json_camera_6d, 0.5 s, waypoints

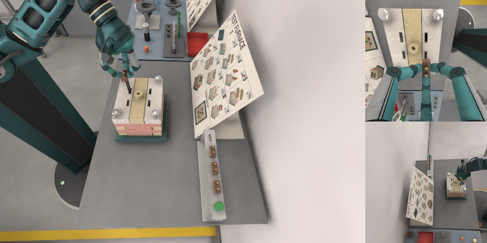R -176 -153 548, -5 53 85, -88 -42 21, 15, tips 0 -16 152, 14 8 151, -13 8 152. Base. Camera 605, 5 -53 -85
{"arm": {"position": [-0.176, -0.153, 0.548], "rotation": [-0.471, 0.734, -0.489, -0.881, -0.424, 0.212], "gripper": 0.015, "thumb": [0.000, -0.016, 0.152], "index": [0.014, 0.008, 0.151], "middle": [-0.013, 0.008, 0.152]}, "base": [0.000, 0.000, 0.000]}

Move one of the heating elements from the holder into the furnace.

{"arm": {"position": [-0.179, -0.124, 0.594], "rotation": [-0.471, 0.737, -0.484, -0.881, -0.419, 0.219], "gripper": 0.000, "thumb": [0.000, -0.008, 0.148], "index": [0.005, 0.001, 0.146], "middle": [-0.003, 0.002, 0.147]}, "base": [0.000, 0.000, 0.000]}
